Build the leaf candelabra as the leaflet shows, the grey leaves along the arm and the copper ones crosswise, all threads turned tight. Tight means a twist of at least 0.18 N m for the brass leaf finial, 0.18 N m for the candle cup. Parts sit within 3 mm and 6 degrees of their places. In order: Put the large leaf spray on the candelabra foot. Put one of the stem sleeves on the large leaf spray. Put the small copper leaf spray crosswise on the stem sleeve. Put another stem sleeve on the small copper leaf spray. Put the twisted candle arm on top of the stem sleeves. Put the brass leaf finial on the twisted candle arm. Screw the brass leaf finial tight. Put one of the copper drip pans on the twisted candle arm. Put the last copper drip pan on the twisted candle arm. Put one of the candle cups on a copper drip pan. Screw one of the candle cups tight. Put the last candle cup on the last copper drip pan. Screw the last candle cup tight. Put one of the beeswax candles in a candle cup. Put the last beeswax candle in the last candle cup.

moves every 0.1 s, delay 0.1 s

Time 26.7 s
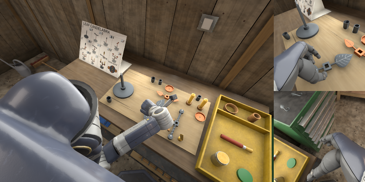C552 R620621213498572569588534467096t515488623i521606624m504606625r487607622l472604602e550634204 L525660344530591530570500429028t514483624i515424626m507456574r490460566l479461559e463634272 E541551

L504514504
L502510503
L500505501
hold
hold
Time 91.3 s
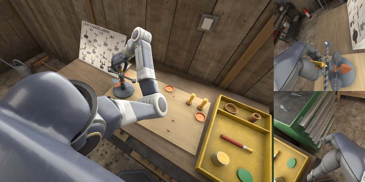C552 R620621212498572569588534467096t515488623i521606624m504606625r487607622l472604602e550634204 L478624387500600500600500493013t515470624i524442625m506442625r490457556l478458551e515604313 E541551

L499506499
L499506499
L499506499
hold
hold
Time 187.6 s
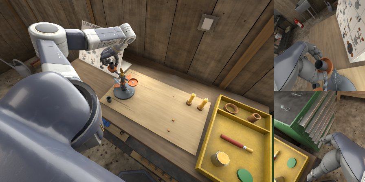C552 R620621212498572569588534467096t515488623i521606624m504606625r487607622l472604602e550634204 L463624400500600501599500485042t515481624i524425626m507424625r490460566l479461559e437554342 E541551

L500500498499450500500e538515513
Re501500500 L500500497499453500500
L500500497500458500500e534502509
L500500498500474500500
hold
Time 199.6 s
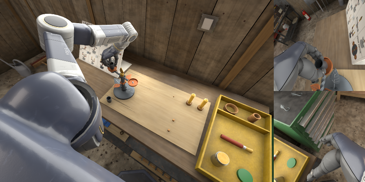C552 R620621212498572569588534467096t515488623i521606624m504606625r487607622l472604602e550634204 L464625400500600500598500482022t514473624i524436626m506435625r490460558l479460553e438549342 E541551

L500499499500553500500m500505498r500499499l500499499e462485472
L500499499500553499500
L500499498500551499500e466494469
L500499498500546500500t502486496r499499499
L500499498500543500500e482493478
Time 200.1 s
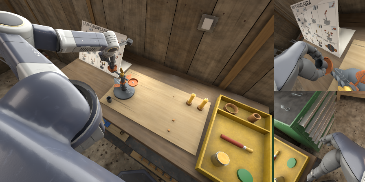C552 R620621212498572569588534467096t515488623i521606624m504606625r487607622l472604602e550634204 L464625400500600500536500407022t515473624i524436626m506435625r490458557l478458551e419542327 E541551

L500499498500537499500
L500499499500530499500e490501488
L500499499500527499500
L500498499500527499500
L500498499500529499500e486544492
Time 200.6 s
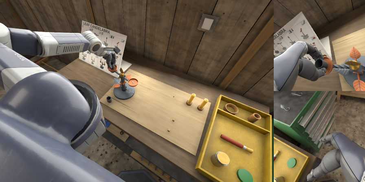C552 R620621213498572569588534467096t515488623i521606624m504606625r487607622l472604602e550634204 L464625399499600500470500405022t516472624i524435626m506435625r489458556l478458551e411542318 E541551

L500498499500531500500e489555494
L500498499501532500500e498557498
L501498499501535500500t500487497e509554507
L500498499500542500500e520543518
L500499499500548500500
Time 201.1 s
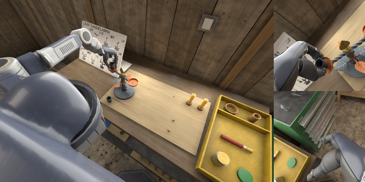C552 R620621213498572569588534467096t515488623i521606624m504606625r487607622l472604602e551634204 L464624400500600500421500438023t516473624i524435626m506435625r489458556l478458551e409569316 E541551

L500499499500552501500
L500499498500553501500e542486543
L500499499500550501500
L500499499500546501500
L500498499500529500500
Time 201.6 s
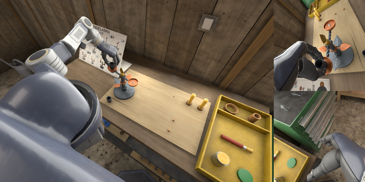C552 R620621212498572569588534467096t515488623i521606624m504606625r487607622l472604602e550634204 L464625399500600500404500528022t515473624i524435626m506435625r489458556l478458551e429571336 E541551

L500498499501510501500
L500498498501502501500
hold
L500498499500500501500t500489497i499507498m500503499
Lt500496499i500503499m500501499
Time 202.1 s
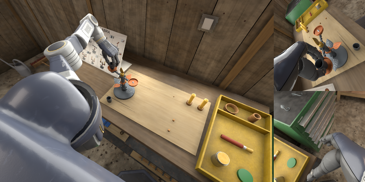C552 R620621212498572569588534467096t515488623i521606624m504606625r487607622l472604602e551634204 L464624399501600500415501552022t515473625i524436626m506435625r489458556l478458551e438569342 E541551

Lt500501500i500499500m500499500
Lt500502500i500498500m500498500
Lt500503500i499497500m500497500
Lt500504500i499496500m500496500
Lt500507500i500490499m500492500r500501504l500500502
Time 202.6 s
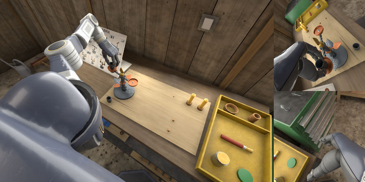C552 R620621212498572569588534467096t515488623i521606624m504606625r487607622l472604602e550634204 L464624400500600500415500552027t515476625i524433626m506433625r489458556l478458551e439569342 E541551

Li500492499l501502505
Lt500503500r501503505l500501503
Li500499500r500501505l501502505
L500499498500499500500r500500505
L499501498500493500500e490498496
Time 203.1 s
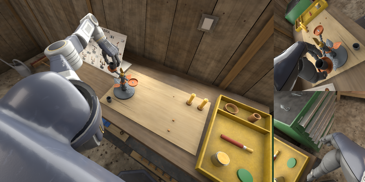C552 R620621212498572569588534467096t515488623i521606624m504606625r487607622l472604602e550634204 L464624400500600500415500552042t515482625i523424625m506425625r490460562l478460556e439569342 E541551

L499503499500485500500r500500502l500500502
L499502499501471500500
L499500498501457500500
L499497498500450500500
L500497498500448499500e460506459
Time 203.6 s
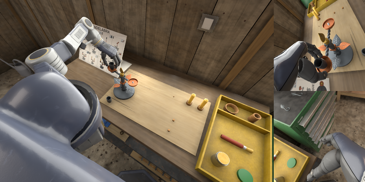C552 R620621212498572569588534467096t515488623i521606624m504606625r487607622l472604602e550634203 L463626399499600500401499511042t515482625i524424626m506425625r490460566l478461560e423572332 E541551

L501498499501451499500
L501499498501455500500
L501499499501458500500e483484480
L501498499501462499500
L500498498501465499500
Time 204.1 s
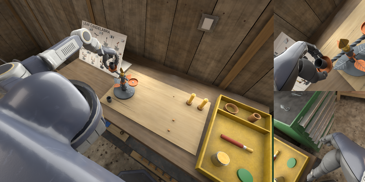C552 R620621213498572569588534467096t515488623i521606624m504606625r487607622l472604602e551634204 L464625400499600499430499429042t515482625i524424626m506425625r490460566l478461560e408570315 E541551

L500499498500466500500
L501499498500465500500e503489506
L501499499500465500500
L500499500500463500500e510498515
Re502502499 L500499500500458500500
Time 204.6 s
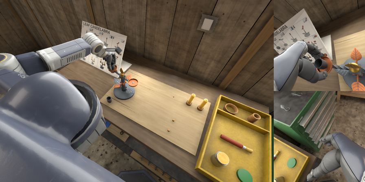C552 R620622213498572569588534467096t515488623i521606624m504606625r487607622l472604602e550634204 L464626399500600500488499401042t515482625i524424626m506425625r490460566l478461560e407563316 E541551

L500499499501453500500e523500529
L500499499501449500500
L499498499500447501500e538505536
L500499499499447500500
L500500498499447500500e543508530
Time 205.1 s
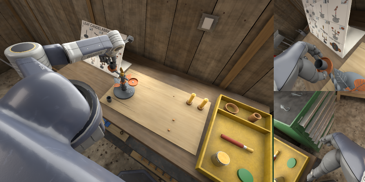C552 R620621213498572569588534467096t515488623i521606624m504606625r487607622l472604602e551634204 L464625400500600501571500429042t515482625i524424626m506425625r490460566l478461560e421563331 E541551

L500500498499447500500
L500499498499447500500e543506522
L500500497499447500500
L500500497499448500500e542496517
L500501497499454500500e537485512
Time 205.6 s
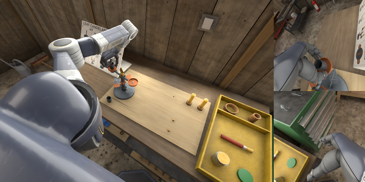C552 R620621212498572569588534467096t515488623i521606624m504606625r487607622l472604602e550634204 L463625400500600501597500523042t515482625i524424626m506425625r490460566l478461560e443568344 E541551

L500498498500460501500e535481509
L500498499500467500500e533484506
L500497500501482500500
hold
hold
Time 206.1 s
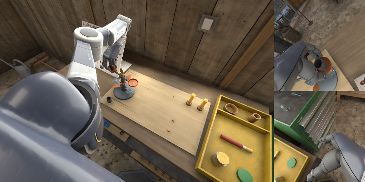C552 R620622212498572569588534467096t515488623i521606624m504606625r487607622l472604602e550634204 L463626400499600500562500578042t515482625i524424626m506425625r490460566l478461560e460561349 E541551

L499499498500500499500
Lt500494500i500506500m500505500
Lt500487500i500512500m500511500
L500500499i500513500m500511500
Lt500490500m500511500
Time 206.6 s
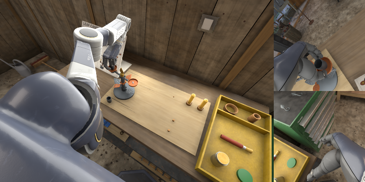C552 R620622212498572569588534467096t515488623i521606624m504606625r487607622l472604602e550634204 L464626399500600500562500579031t515476625i524430626m506430625r490460566l478461560e460561349 E541551

Lt500497498i500500499m500499499l501500499
Lt500492497i499501498m500500498r500500497l501500498
Lt501488496i499503498m500502498l501500497
Lr500500497
L499498498500505500500t501488497i499506499m500505499r500500497l501500497
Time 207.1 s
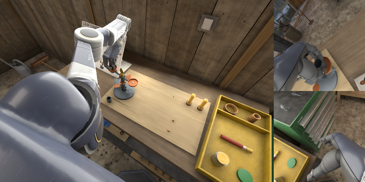C552 R620622212498572569588534467096t515488623i521606624m504606625r487607622l472604602e550634204 L464626400500600500562500579024t515472624i524434625m506433625r490460564l479461558e460561349 E541551

L499498498500522500500m500506498r500500497
L499498498501538500500r500500497l500500498e474481496
L499498498501546500500t500488497r500499497l500500498
L499498498500549500500
L499499498500550500500m500504499r500499497l500499498e470479488
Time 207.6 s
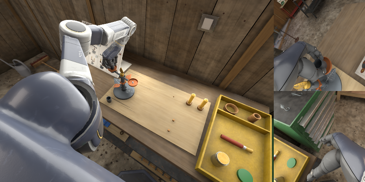C552 R620621212498572569588534467096t515488623i521606624m504606625r487607622l472604602e550634204 L463625400500600501592500539023t516473624i523435625m506434625r490460560l479461554e449554346 E541551

L499499498500550501500
L499498498500550501500e469480482
L499498499500550500500t499488497r500499499l500499499
L498498499500550500500e466483475
L498498499500548500500
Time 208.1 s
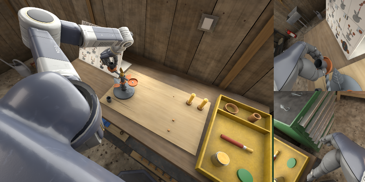C552 R620621212498572569588534467096t515488623i521606624m504606625r487607622l472604602e550634204 L464625399500600500585500447023t517473624i523434625m506434625r490459557l478459552e432544337 E541551

L498498499500531500500t498488497r499499499l500499499
hold
hold
L500498500501500500500
L499498500
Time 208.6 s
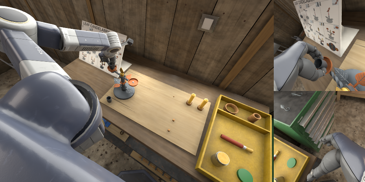C552 R620621212498572569588534467096t515488623i521606624m504606625r487607622l472604602e550634204 L464625399499600499551500414023t516472624i523434625m506434625r490458556l478458551e423540330 E541551

hold
Lt498486496i500507498m500506498
Lt499476492i499512496m500510495r500500501l501500501
L499498500500500500500t500471489i498514495m499513494
L499498500500506500500t501470489r500499500
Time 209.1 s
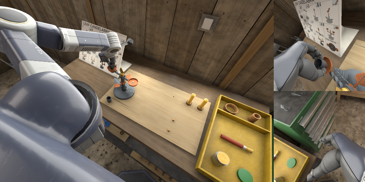C552 R620621212498572569588534467096t515488623i521606624m504606625r487607622l472604602e550634204 L464625399499600500551500414022t516472624i524435625m506434625r490458556l478458551e423541330 E541551

L499498500500513500500i498514496m499514495e492497492
L498498500501519500500l500500499
L498498500501524500500t501470488e487496486
L498498500500526500500
L498498501500526500500
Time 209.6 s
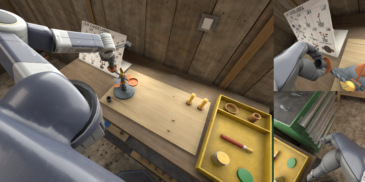C552 R620621212498572569588534467096t515488623i521606624m504606625r487607622l472604602e550634204 L464625399500600500525500403021t515472624i524437625m505435625r490457556l478458551e418539325 E541551

L498499501500525499500
L498499500500525499500e491501490
L498499501500526500500
L499499501501526500500
L499498501501526500500
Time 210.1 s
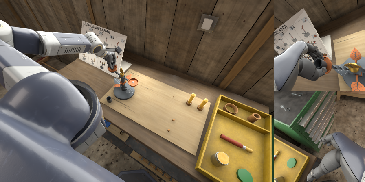C552 R620622213498572569588534467096t515488623i521606624m504606625r487607622l472604602e550634204 L464626399499600499477499403020t518472624i524436625m505436625r490457556l478458551e412541320 E541551

L499498501500526500500t496470488m501512494
L500498501500526499500
L501498500501526499500
L501498499501517499500
Lt494471488i497516494m500510495
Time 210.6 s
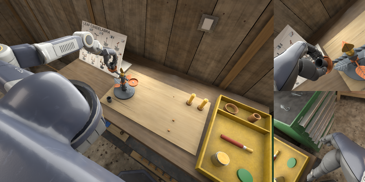C552 R620621213498572569588534467096t515488623i521606624m504606625r487607622l472604602e550634204 L463626400499600500435499424020t519471624i525435625m505437624r490457556l478458551e407557316 E541551

L502498499500502499500
hold
hold
Lt497477492i498513496m501508496
Lt497491498i499505499m501503499
Lt500501500i500499500m500499500
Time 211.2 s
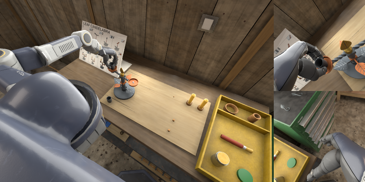C552 R620621213498572569588534467096t515488623i521606624m504606625r487607622l472604602e551634204 L463626400500600500431500428020t519471624i524434625m505437624r490457556l478458551e407559316 E541551

Lt499502500i500498500m500498500
Lt499502500i500497500m499496500
Lt499502499i500495500m500496500
Lt498509500i500491500m500490501r500500503l500501501
Lt496509500i500493500m501491501r500502506l501502505
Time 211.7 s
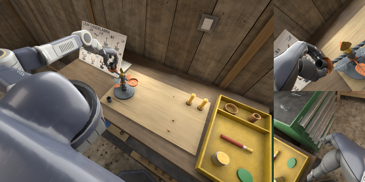C552 R620621213498572569588534467096t515488623i521606624m504606625r487607622l472604602e550634204 L464625400500600500430500428029t519476624i524431625m505433624r490457556l478458551e407559316 E541551

Lt496507500r500501504l500502504
Lt498501500m501497500r500502505l501501506
Lt499499500r500501504
Lr500502503l501501504
Lr500500502l500500502
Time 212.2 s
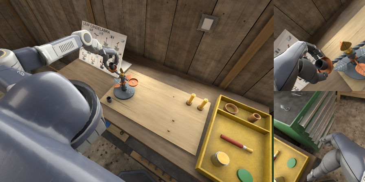C552 R620621213498572569588534467096t515488623i521606624m504606625r487607622l472604602e550634204 L464625400500600500430500428044t516483624i524424625m506424625r490459563l479460557e407560316 E541551

Lr500500502l500500501
hold
L500498499t500502500i500498500m500498500
L500490499500500501500e501490501
L500480497500499501500e499485498
L498476490500494500500e495478490
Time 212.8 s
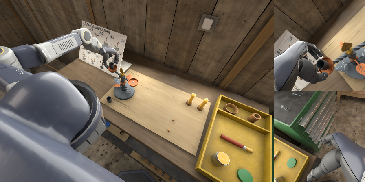C552 R620621213498572569588534467096t515488623i521606624m504606625r487607622l472604602e550634204 L464623400500600500431500428047t515484624i524422625m506422625r490460566l478461559e408558316 E541551

L494478483500488500500
L493487478500484500500
L493497477500483500500
L494504478500482500500e497479485
L495507479500481500500e496489486
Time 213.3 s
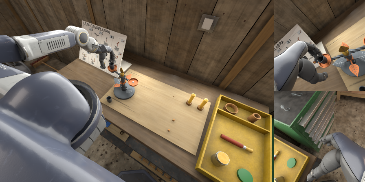C552 R620621213498572569588534467096t515488623i521606624m504606625r487607622l472604602e551634204 L461616391499600500451500413048t515485624i524422625m506422625r490460566l478461559e405543308 E541551

L496509480500481499500e495498488
L497511481500481499500e497501493
L497513482500481500500e500499499
L498514483500482500500e500501501
L499516484500482500500e499511504
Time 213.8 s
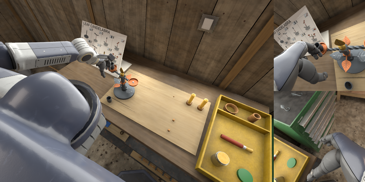C552 R620621213498572569588534467096t515488623i521606624m504606625r487607622l472604602e551634204 L459622380500600500485500401048t515485624i524422625m506422625r490460566l478461559e403541303 E541551

L499518485500481500500
L499519486500481500500
L499519486500481500500
L500519486500481500500
L500520486500482500500e504523511
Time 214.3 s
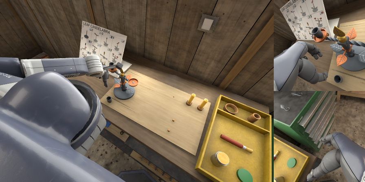C552 R620622213498572569588534467096t515488623i521606624m504606625r487607622l472604602e550634204 L458633373500600500521500402048t515485624i524422625m506422625r490460566l478461559e402552305 E541551

L500521486500482501500
L500521487500481501500
L501521487500482500500
L500520487500484500500
L499520490500488500500e507518507
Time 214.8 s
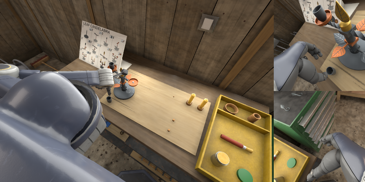C552 R620621213498572569588534467096t515488623i521606624m504606625r487607622l472604602e550634204 L458645366500600500553500415048t515485624i524422625m506422625r490460566l478461559e405567311 E541551

L500519494500494500500
L500512497499498500500
hold
hold
hold
L500507499
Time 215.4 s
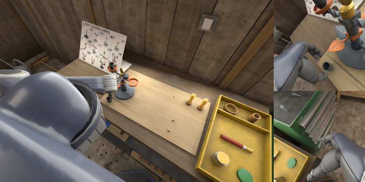C552 R620621213498572569588534467096t515488623i521606624m504606625r487607622l472604602e550634204 L458652364500600500561500420048t515485624i524422625m506422625r490460566l478461559e407573313 E541551

L500516499
L500519499
L500519499
L500515499e505508503
L500510499e503504503
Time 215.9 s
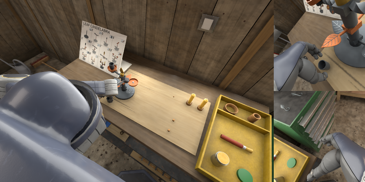C552 R620621213498572569588534467096t515488623i521606624m504606625r487607622l472604602e550634204 L458660364500600500560500420048t515485624i524422625m506422625r490460566l478461559e408578313 E541551

L500505499
hold
hold
Lt500495500i500504500m500504500
Lt500487500i500512500m500512500
Li500512500m500512500
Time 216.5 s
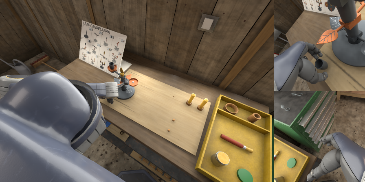C552 R620621213498572569588534467096t515488623i521606624m504606625r487607622l472604602e551634204 L458662364500600500560500420046t515484624i524423625m506423625r490460566l478461559e409579313 E541551

Lt500489500i500513500m500512500
Lt500500499i500501500m500500499
Lt500497499i499501499m500500499r500500499l500500499
Lt501491497i499502498m500502498r500500497l501500497
Lt501489497i499505498m500504498
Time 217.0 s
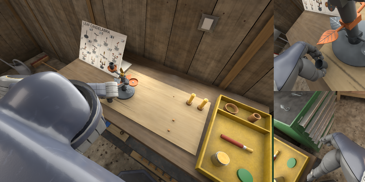C552 R620621213498572569588534467096t515488623i521606624m504606625r487607622l472604602e551634204 L458662364500600500560500420025t515474624i524434626m506433625r490460566l478461559e409579313 E541551

L500497499r500500497l501499497
L500489499t501490498i499507499m500506499r500500497l501500498
L500479499m500506499l500500498
L502467499501498500500r500500497l500500498e497484502
L505459500501496500500l500500498e499483505
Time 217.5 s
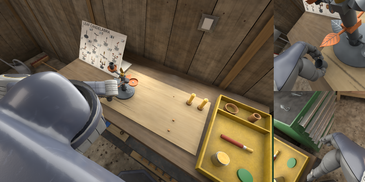C552 R620621213498572569588534467096t515488623i521606624m504606625r487607622l472604602e551634204 L458658364500600500560500420023t515472624i524435625m506434625r490460561l479460555e408577313 E541551

L511456501500494500500e505485512
L516456501499491500500i499505498r500499497l500499498e511489519
L522457502500487500500e519494527
L526459503500484500500e528489535
L529462504499483501500e536474541
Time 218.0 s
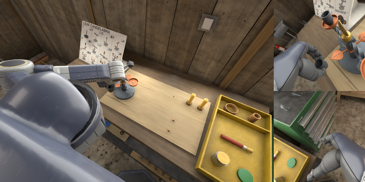C552 R620621213498572569588534467096t515488623i521606624m504606625r487607622l472604602e551634204 L466635365500600501572500431023t515472624i523435625m506435625r490459557l478459552e412570321 E541551

L532466504499482500500t500489497r500499499l500499499e540463540
L535471505500482500500e546459535
L538477505500483500500e549462529
L541487506500484500500r499498499e553469524
L540496506500485500500e552475518
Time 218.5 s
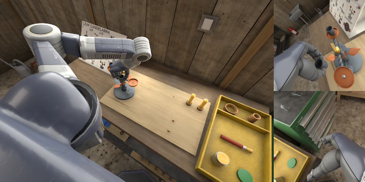C552 R620622213498572569588534467096t515488623i521606624m504606625r487607622l472604602e550634204 L484618368500600500591500458022t515472624i523435625m506435625r490458556l478458551e435552341 E541551

L527506504500490500500e540485511
L512512501500496500500e522494505
L502508499e507496501
L499501499501500499500
L499499499
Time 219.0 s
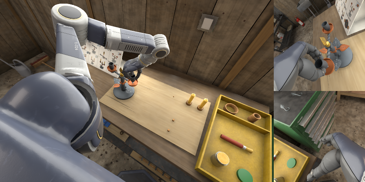C552 R620621212498572569588534467096t515488623i521606624m504606625r487607622l472604602e550634204 L496620370499600500596501473022t515472624i523435625m506435625r490457556l478458551e452544346 E541551

L500499499500500500500
hold
L500500499
L499503499e501498500
L499506498e503496500
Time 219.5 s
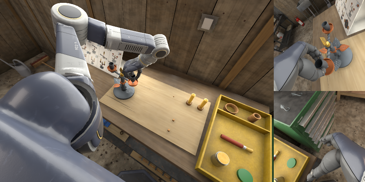C552 R620621212498572569588534467096t515488623i521606624m504606625r487607622l472604602e550634204 L496621370500600500596500473022t515472624i523435625m506435625r490457556l478458551e452544346 E541551

L499506498
L500506499
hold
hold
hold
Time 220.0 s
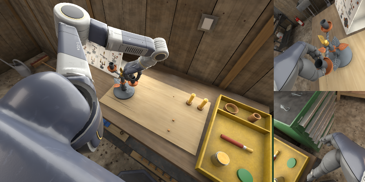C552 R620621212498572569588534467096t515488623i521606624m504606625r487607622l472604602e550634204 L496624370500600500596500473022t515472624i523435625m506434625r490457556l478458551e454544346 E541551

L499501499500522500500e486501497
L499501499500544500500e473502493
L499500499500552499500e464502488
L499500499500553499500
L500500499500552500500
